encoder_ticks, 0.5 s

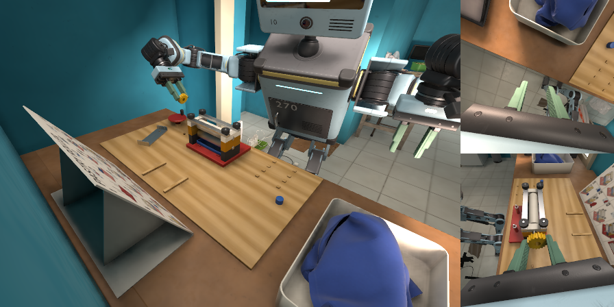R joints 125 97 -76 114 -43 77 -74, 405 -376 189, 17 73 -66, 98 -6 19, 35. L joints 148 71 -85 123 -69 107 -123, 399 333 196, 0 0 -100, 2 -100 0, 39. Torso joints 265. Base. Camera 999 197 470, -72 -42 -55, -52 85 2
3475,3154,1187,3340,1560,2928,1205,35,3734,2857,1076,3450,1264,3269,644,39,265,0,0,2048

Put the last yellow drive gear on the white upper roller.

3453,3202,951,3323,1733,2782,949,20,3733,2857,1076,3450,1263,3269,645,39,265,0,0,2048
